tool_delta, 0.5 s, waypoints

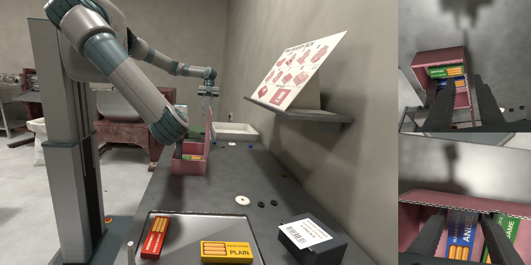R -79 424 902, 0 100 0, 0 0 100, 56. L 61 213 1133, -2 91 -42, 100 2 0, 30. Base. Camera 461, 2 28 96, 100 -6 0

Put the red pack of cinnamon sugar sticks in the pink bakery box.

R501451405500500482500 L500500500500500500500 B500500500
